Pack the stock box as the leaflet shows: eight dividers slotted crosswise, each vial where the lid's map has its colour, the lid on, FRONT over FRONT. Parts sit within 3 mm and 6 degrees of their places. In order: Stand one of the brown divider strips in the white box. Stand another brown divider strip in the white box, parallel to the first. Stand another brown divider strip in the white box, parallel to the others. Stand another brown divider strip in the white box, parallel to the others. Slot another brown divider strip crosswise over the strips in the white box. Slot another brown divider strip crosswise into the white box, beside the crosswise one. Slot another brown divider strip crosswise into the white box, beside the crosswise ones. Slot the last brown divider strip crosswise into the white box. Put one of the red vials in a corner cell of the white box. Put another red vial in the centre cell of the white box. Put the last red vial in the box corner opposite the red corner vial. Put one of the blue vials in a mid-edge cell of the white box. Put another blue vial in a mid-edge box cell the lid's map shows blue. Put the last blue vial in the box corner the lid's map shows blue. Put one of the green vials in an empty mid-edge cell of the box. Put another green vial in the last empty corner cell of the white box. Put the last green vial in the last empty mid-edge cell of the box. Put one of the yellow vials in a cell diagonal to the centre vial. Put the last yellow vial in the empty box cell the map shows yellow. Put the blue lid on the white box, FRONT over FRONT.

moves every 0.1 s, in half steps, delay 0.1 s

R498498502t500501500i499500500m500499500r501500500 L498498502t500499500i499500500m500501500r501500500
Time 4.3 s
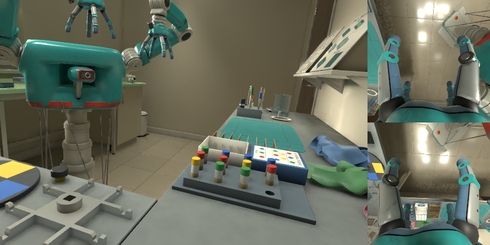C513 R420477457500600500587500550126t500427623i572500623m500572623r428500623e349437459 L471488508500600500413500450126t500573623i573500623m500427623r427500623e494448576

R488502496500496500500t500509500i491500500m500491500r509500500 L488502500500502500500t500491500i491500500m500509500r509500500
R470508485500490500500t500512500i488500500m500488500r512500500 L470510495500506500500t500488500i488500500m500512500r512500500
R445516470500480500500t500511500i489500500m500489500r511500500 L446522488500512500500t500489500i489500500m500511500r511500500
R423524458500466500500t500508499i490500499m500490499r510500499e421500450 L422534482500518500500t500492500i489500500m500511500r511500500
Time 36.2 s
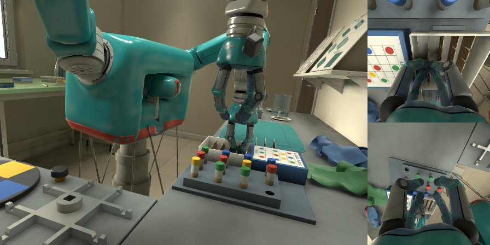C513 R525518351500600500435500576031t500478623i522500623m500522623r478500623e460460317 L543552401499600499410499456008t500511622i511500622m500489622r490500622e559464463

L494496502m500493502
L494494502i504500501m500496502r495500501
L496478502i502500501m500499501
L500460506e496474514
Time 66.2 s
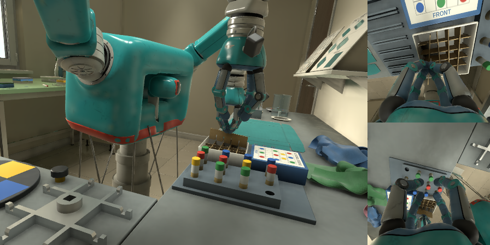C513 R525518351500600500435500576031t500478623i522500623m500522623r478500623e460460317 L537543412505600499531498405000t500506623i506500622m500494622r493500622e552447470

L498504500500474498500
L500504500500478500500
L500504500500486500500
L498508502
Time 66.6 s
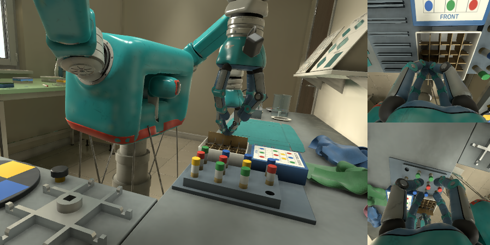C513 R525518351500600500435500576031t500478623i522500623m500522623r478500623e460460317 L537544412505600500546498411000t500506623i506500622m500494622r493500622e550446468

L498516500
L498522500
L498522500
L498518502
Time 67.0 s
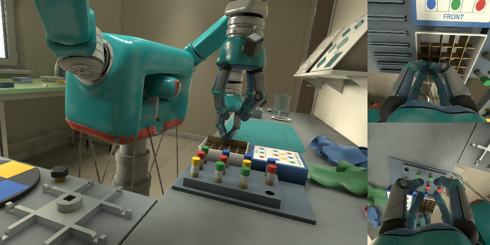C513 R525518351500600500435500576031t500478623i522500623m500522623r478500623e460460317 L537549412505600500546498411000t500506623i506500622m500494622r493500622e550448466

L498510502
hold
hold
hold
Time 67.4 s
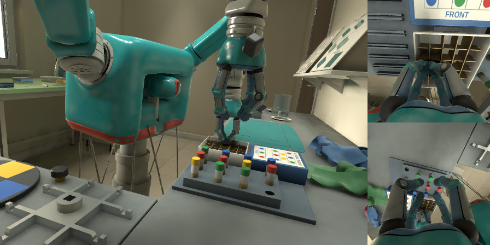C513 R525518351500600500435500576031t500478623i522500623m500522623r478500623e460460317 L537550412505600500546498411000t500506623i506500622m500494622r493500622e550449465

L500498500t500489493i485500490m500516489r516500490
L500500500500500502500t500498497i495500496m500506495r506500495
Lt500508500i507500500m500494500r494500500
Lt500511501i511500501m500489501r490500501
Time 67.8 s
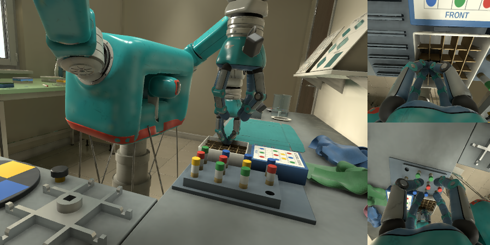C513 R525518351500600500435500576031t500478623i522500623m500522623r478500623e460460317 L537551412504600500546499411000t500507622i507500622m500493622r493500622e551450465

Lt500509501
hold
hold
L498494500r498500500
